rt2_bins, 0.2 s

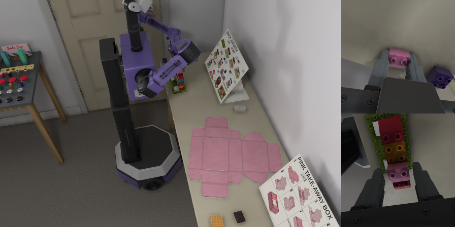R 298 49 139, 0 0 -100, 100 0 0, 47. L 330 327 17, 0 0 -100, -98 -19 0, 31. Base. Camera 2 -1501 1479, 9 66 -74, 98 -20 -5

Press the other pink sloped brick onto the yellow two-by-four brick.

0 128 128 129 128 128 128 126 128 128 129 128 128 128 199 128 128 128
